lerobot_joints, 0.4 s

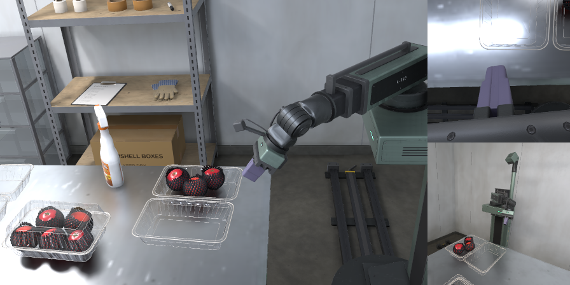R joints -46 34 34 -25 -63 46, 484 347 224, 59 6 -80, 11 -99 0, 0. Torso joints 701. Base. Camera 400 1370 913, 15 -86 -50, -99 -12 -7
{"j1.pos": -45.8, "j2.pos": 33.7, "j3.pos": 33.7, "j4.pos": -25.4, "j5.pos": -62.6, "j6.pos": 46.0, "grip.pos": 0, "t1.pos": 700.6, "forward.pos": 0.0, "left.pos": 0.0, "turn_left.pos": 0.0}

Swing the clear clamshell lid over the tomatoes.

{"j1.pos": -46.0, "j2.pos": 32.6, "j3.pos": 32.6, "j4.pos": -26.4, "j5.pos": -61.9, "j6.pos": 46.6, "grip.pos": 0, "t1.pos": 652.8, "forward.pos": 0.0, "left.pos": 0.0, "turn_left.pos": 0.0}
